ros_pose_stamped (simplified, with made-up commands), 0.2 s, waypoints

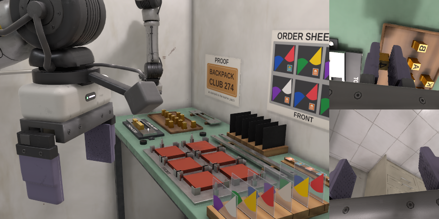R 410 -485 1169, 0 0 -100, 0 -100 0, 94. L 18 649 970, -23 26 -94, 74 67 0, 16. Base. Camera 626 -766 1326, -34 91 -25, 94 35 -2
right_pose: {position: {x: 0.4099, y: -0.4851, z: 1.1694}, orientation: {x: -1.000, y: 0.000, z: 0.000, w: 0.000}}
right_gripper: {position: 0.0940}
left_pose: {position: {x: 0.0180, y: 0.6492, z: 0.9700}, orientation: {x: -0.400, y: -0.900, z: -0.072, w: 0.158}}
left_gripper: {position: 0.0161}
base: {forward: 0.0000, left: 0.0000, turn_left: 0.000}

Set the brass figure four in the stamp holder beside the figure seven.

right_pose: {position: {x: 0.4098, y: -0.4853, z: 1.1695}, orientation: {x: -1.000, y: 0.000, z: 0.000, w: 0.000}}
left_pose: {position: {x: 0.0071, y: 0.6042, z: 0.9770}, orientation: {x: -0.396, y: -0.902, z: -0.071, w: 0.158}}
left_gripper: {position: 0.0001}
